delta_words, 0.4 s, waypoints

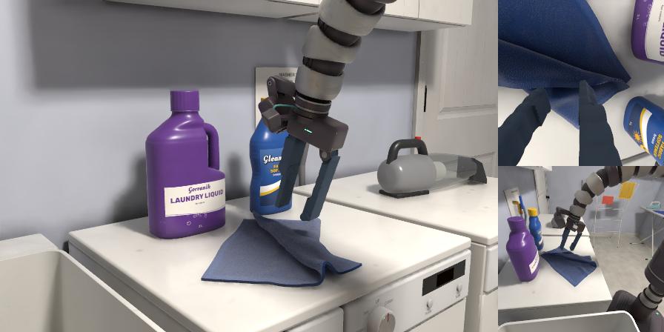R 69 229 896, -21 95 24, -72 -32 62, 48. Camera 1156, 0 18 98, 100 1 0

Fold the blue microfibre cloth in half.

R right 34 down 3 near 76 tipnear 5 ccw 19 tipright 7 open 9
